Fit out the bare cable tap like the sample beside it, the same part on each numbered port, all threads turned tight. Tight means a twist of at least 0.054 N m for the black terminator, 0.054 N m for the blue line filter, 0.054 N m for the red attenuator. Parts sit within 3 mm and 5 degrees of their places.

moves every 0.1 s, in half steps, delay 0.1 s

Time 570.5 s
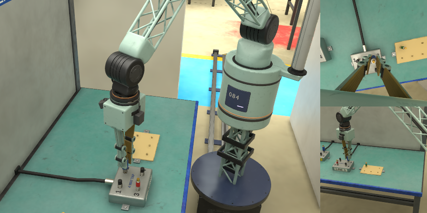C532 R486700485500600500554500584020e545544557

R500500500500584500500
R500500500500582500500
R500500500500582500500
R500500500500584500500
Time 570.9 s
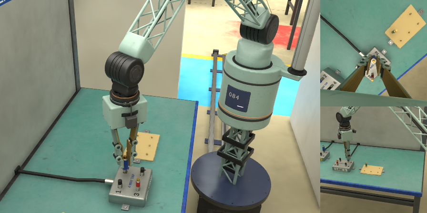C532 R486700485500600501592500538020e545544557

R500500500500584500500
R500500500500584500500
R500500500500584500500
R500500500500564500500
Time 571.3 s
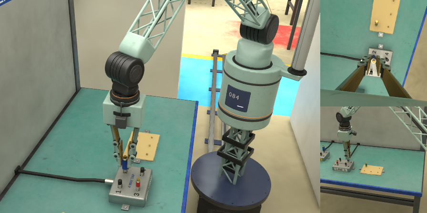C532 R486700485500600501596500472020e545544557

hold
R500500500500506500500
hold
R500500500500500500510
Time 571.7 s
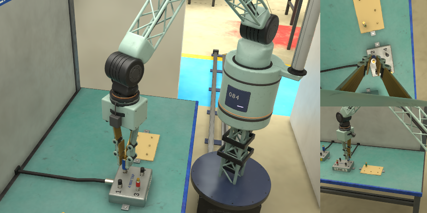C532 R486700485500600500588500452020e545544557

R500500500500490500508
R500500500500476500500
R500500500500454500500
R500500500500432500500
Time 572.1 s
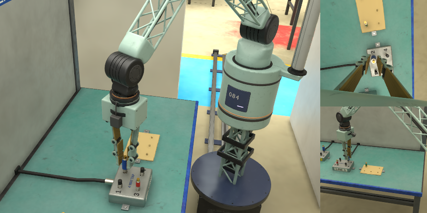C532 R486700485500600500593500463028e545544557

R500500500500418500500
R500498500500416500500
R500500500500416500500
R500500500500416500500
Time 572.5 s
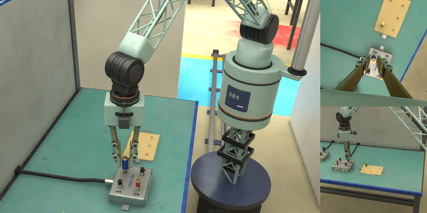C532 R486700485500600500598500519028e545544557

R500500500500416500500
R500500500500416500500
R500500500500416500500
R500500500500416500500
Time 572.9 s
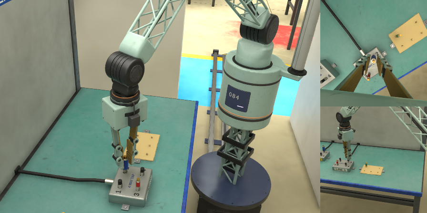C532 R486700485500600500575500566028e545543557

R500500500500416500500
R500500500500416500500
R500500500500416500500
R500500500500416500500
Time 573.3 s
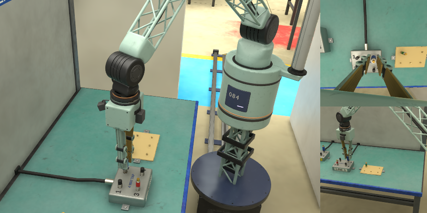C532 R486700485500600500516500599028e545543557

R500500500500416500500
R500500500500416500500
R500500500500416500500
R500500500500416500500
